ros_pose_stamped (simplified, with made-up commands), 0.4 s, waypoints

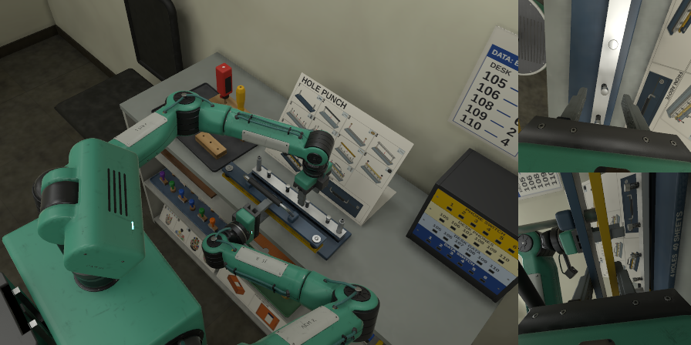R 534 94 139, 99 13 -1, -1 1 -100, 33. L 660 69 100, 0 0 -100, 99 10 0, 58. Base. Camera 29 -411 1151, 42 47 -78, 77 -63 3
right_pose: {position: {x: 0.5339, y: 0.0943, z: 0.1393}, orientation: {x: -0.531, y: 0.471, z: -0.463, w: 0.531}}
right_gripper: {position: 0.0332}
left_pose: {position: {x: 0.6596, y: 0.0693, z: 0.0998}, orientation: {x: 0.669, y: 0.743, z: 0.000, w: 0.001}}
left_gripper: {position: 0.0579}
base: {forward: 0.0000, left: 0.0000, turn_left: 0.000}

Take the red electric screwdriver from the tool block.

right_pose: {position: {x: 0.5339, y: 0.0946, z: 0.1413}, orientation: {x: -0.530, y: 0.470, z: -0.464, w: 0.532}}
right_gripper: {position: 0.0002}
left_pose: {position: {x: 0.6526, y: 0.1210, z: 0.1994}, orientation: {x: 0.672, y: 0.740, z: 0.000, w: 0.002}}
left_gripper: {position: 0.0662}
